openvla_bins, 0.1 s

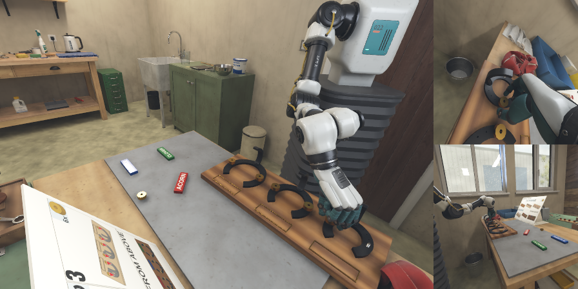R 282 182 506, -5 86 50, 50 46 -74, 19, tips 15 23 124, 15 71 125, 6 43 74, -10 40 66, -21 39 59. Base. Camera 447, 5 -87 -50

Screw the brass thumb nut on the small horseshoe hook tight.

128 128 128 128 128 128 39 128 132 128 128 125 128 128 128 128 128 128 128 128 128 128 128 128 128
